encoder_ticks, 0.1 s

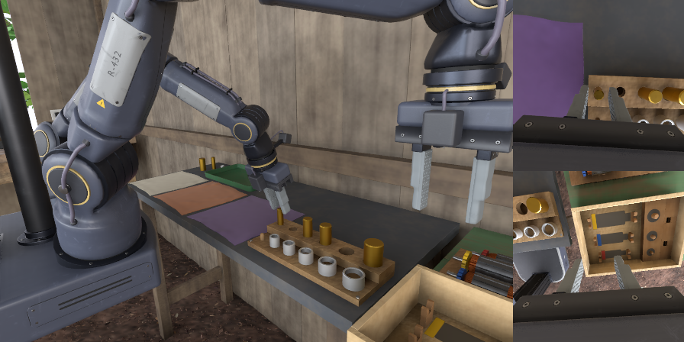R joints 48 23 0 65 -14 77 -46, 359 -623 214, 0 0 -100, 0 -100 0, 47. L joints -62 69 -15 71 -18 47 66, 445 -230 79, 34 0 -94, 0 -100 0, 30. Torso joints 501. Base. Camera -17 -752 359, 58 77 -26, 79 -62 -6
2590,2310,2044,2792,1893,2921,1520,47,1340,2837,1874,2857,1839,2578,2797,30,501,0,0,2048

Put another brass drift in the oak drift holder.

2590,2310,2044,2792,1893,2921,1520,47,1350,2781,1871,2890,1836,2592,2772,30,501,0,0,2048
